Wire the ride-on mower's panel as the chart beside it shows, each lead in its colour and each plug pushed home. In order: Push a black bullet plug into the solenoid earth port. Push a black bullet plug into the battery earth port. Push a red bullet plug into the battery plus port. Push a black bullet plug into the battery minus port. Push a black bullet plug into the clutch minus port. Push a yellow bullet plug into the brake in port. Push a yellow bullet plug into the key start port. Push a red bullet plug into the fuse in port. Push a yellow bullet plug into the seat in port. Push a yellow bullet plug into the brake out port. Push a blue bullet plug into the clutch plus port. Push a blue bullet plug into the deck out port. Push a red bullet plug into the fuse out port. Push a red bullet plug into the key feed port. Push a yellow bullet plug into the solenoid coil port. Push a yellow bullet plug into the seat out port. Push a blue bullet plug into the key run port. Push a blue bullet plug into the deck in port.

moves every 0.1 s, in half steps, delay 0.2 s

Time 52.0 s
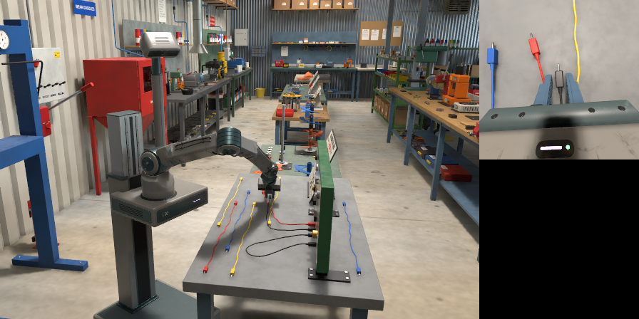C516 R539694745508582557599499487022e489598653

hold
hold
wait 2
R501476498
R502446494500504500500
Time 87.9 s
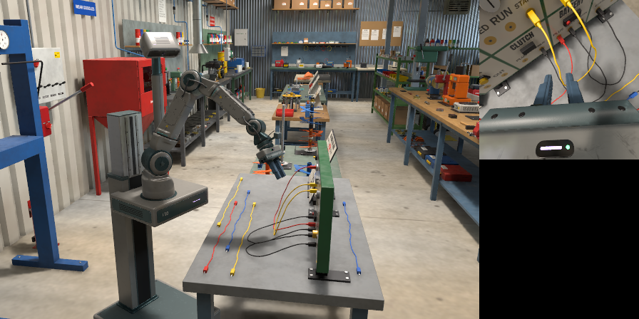C516 R537638641541581458428501431022e450546708

R434536389500536500500
R434538392500536500500
R434540392502536501500
R437540392500536500500
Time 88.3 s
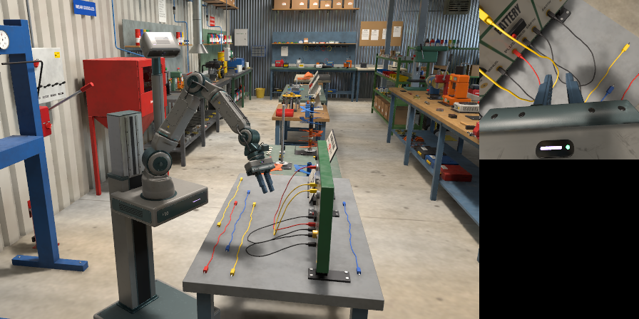C516 R525645620530581450414500449022e457550702

R437544392500536500500
R438546393500536500500
R441548392500536500500
R441556395500536500500
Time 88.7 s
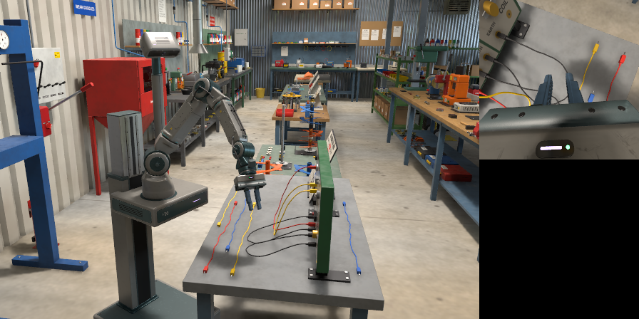C516 R511654597515581444403500474022e468557691

R443562396500536500500
R450568407500532500500
R461576423500528500500
R472576448500520500500
